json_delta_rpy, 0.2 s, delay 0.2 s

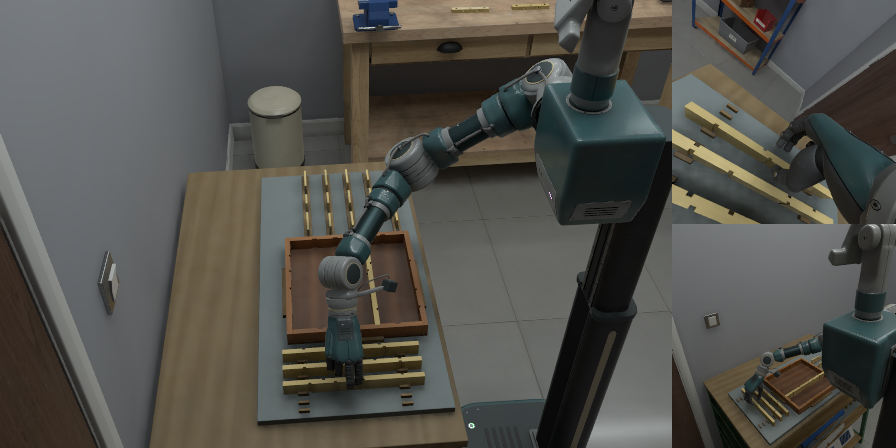R 501 158 892, 1 1 -100, -1 100 1, 27, tips 15 26 124, 24 68 125, 7 69 125, -10 40 66, -21 39 60. Base. Camera 562 1108 2147, -3 -75 -66, -100 6 -2

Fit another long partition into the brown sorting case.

{"arm": {"position": {"x": 0.1, "y": 0.4, "z": -16.0}, "rotation": {"roll": 0.0, "pitch": 0.0, "yaw": -0.2}, "grip": 0.21, "thumb": {"thumb_x": 0.0, "thumb_y": 1.5, "thumb_z": 0.0}, "index": {"index_x": 0.0, "index_y": -2.0, "index_z": 0.0}, "middle": {"middle_x": -0.5, "middle_y": -2.5, "middle_z": 0.0}}}
